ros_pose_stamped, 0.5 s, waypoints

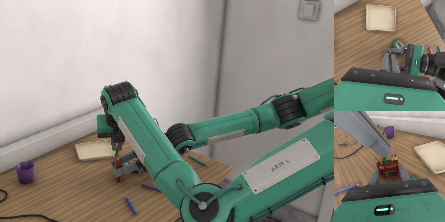R 712 340 835, 61 68 -41, 75 -67 0, 49. L 710 338 910, 35 -31 -88, -67 -75 0, 6. Camera 9 1065 1448, 54 -74 -39, -80 -60 4
right_pose: {position: {x: 0.7120, y: 0.3398, z: 0.8353}, orientation: {x: -0.767, y: -0.344, z: -0.494, w: 0.222}}
right_gripper: {position: 0.0487}
left_pose: {position: {x: 0.7104, y: 0.3384, z: 0.9102}, orientation: {x: 0.907, y: -0.345, z: 0.224, w: 0.087}}
left_gripper: {position: 0.0061}

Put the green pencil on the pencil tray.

right_pose: {position: {x: 0.7121, y: 0.3399, z: 0.8349}, orientation: {x: -0.767, y: -0.344, z: -0.494, w: 0.222}}
right_gripper: {position: 0.0447}
left_pose: {position: {x: 0.7103, y: 0.3379, z: 0.9305}, orientation: {x: 0.907, y: -0.346, z: 0.223, w: 0.087}}
left_gripper: {position: 0.0059}
